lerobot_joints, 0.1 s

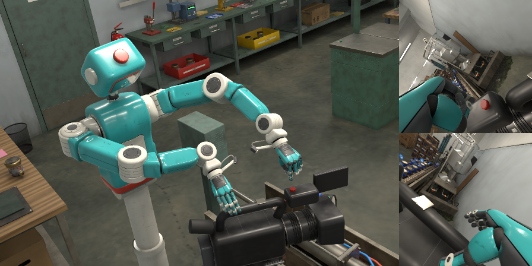R joints 80 -14 -93 58 -150 81 -70, 426 112 1466, 30 15 -94, 88 -43 21, 63, tips 10 -6 81, 15 68 82, 2 69 82, -8 67 80, -18 65 69. L joints -65 144 27 58 163 -19 -33, 497 263 1511, 21 -4 -98, -96 19 -21, 0, tips 14 -29 53, 11 -32 82, 4 -29 49, -7 -27 44, -15 -26 39. Torso joints 887. Camera 1201 -455 2224, -74 47 -48, 59 79 -14
{"right_j1.pos": 79.8, "right_j2.pos": -14.3, "right_j3.pos": -93.0, "right_j4.pos": 58.2, "right_j5.pos": -149.9, "right_j6.pos": 81.4, "right_j7.pos": -70.2, "right_grip.pos": 100, "right_thumb_x.pos": 10.2, "right_thumb_y.pos": -6.4, "right_thumb_z.pos": 81.4, "right_index_x.pos": 14.6, "right_index_y.pos": 68.3, "right_index_z.pos": 82.1, "right_middle_x.pos": 2.3, "right_middle_y.pos": 69.4, "right_middle_z.pos": 82.1, "right_ring_x.pos": -8.2, "right_ring_y.pos": 67.1, "right_ring_z.pos": 80.4, "right_little_x.pos": -17.9, "right_little_y.pos": 64.9, "right_little_z.pos": 69.3, "left_j1.pos": -64.6, "left_j2.pos": 143.9, "left_j3.pos": 26.7, "left_j4.pos": 58.0, "left_j5.pos": 163.0, "left_j6.pos": -19.2, "left_j7.pos": -33.2, "left_grip.pos": 0, "left_thumb_x.pos": 13.9, "left_thumb_y.pos": -29.2, "left_thumb_z.pos": 53.3, "left_index_x.pos": 11.3, "left_index_y.pos": -31.5, "left_index_z.pos": 82.2, "left_middle_x.pos": 4.1, "left_middle_y.pos": -28.5, "left_middle_z.pos": 49.0, "left_ring_x.pos": -6.7, "left_ring_y.pos": -26.8, "left_ring_z.pos": 44.0, "left_little_x.pos": -14.5, "left_little_y.pos": -25.7, "left_little_z.pos": 39.1, "t1.pos": 886.7}

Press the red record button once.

{"right_j1.pos": 85.0, "right_j2.pos": -10.5, "right_j3.pos": -89.8, "right_j4.pos": 67.9, "right_j5.pos": -146.3, "right_j6.pos": 88.4, "right_j7.pos": -70.7, "right_grip.pos": 100, "right_thumb_x.pos": 9.7, "right_thumb_y.pos": -8.3, "right_thumb_z.pos": 81.4, "right_index_x.pos": 14.0, "right_index_y.pos": 70.0, "right_index_z.pos": 81.7, "right_middle_x.pos": 2.3, "right_middle_y.pos": 70.3, "right_middle_z.pos": 82.3, "right_ring_x.pos": -8.7, "right_ring_y.pos": 69.8, "right_ring_z.pos": 80.5, "right_little_x.pos": -18.0, "right_little_y.pos": 68.2, "right_little_z.pos": 68.0, "left_j1.pos": -64.6, "left_j2.pos": 144.0, "left_j3.pos": 26.6, "left_j4.pos": 58.0, "left_j5.pos": 163.0, "left_j6.pos": -19.2, "left_j7.pos": -33.2, "left_grip.pos": 0, "left_thumb_x.pos": 14.5, "left_thumb_y.pos": -29.7, "left_thumb_z.pos": 53.6, "left_index_x.pos": 11.2, "left_index_y.pos": -32.0, "left_index_z.pos": 82.1, "left_middle_x.pos": 4.4, "left_middle_y.pos": -28.9, "left_middle_z.pos": 49.7, "left_ring_x.pos": -6.7, "left_ring_y.pos": -26.8, "left_ring_z.pos": 43.9, "left_little_x.pos": -14.5, "left_little_y.pos": -25.7, "left_little_z.pos": 39.1, "t1.pos": 886.7}
